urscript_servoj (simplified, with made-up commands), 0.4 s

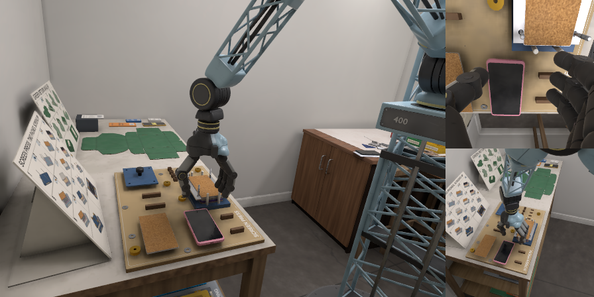R joints 9 57 -31 102 46 36 127, 620 -346 101, -2 0 -100, -97 24 2, 86, tips 0 -56 176, 30 53 178, 0 54 178, -30 53 178. Torso joints 714. Camera 1022 241 472, -58 -75 -32, -81 58 9
servoj([0.1536, 0.9893, -0.5353, 1.7764, 0.8019, 0.6269, 2.2079])
rq_move(111)
set_thumb([0.000, -0.056, 0.176])
set_index([0.030, 0.053, 0.178])
set_middle([0.000, 0.054, 0.178])
set_ring([-0.030, 0.053, 0.178])
set_torso([0.714])

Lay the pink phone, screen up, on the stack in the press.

servoj([0.0557, 1.0355, -0.5233, 1.7413, 0.8259, 0.6204, 2.3173])
set_thumb([0.000, -0.055, 0.176])
set_index([0.030, 0.054, 0.178])
set_ring([-0.030, 0.054, 0.178])
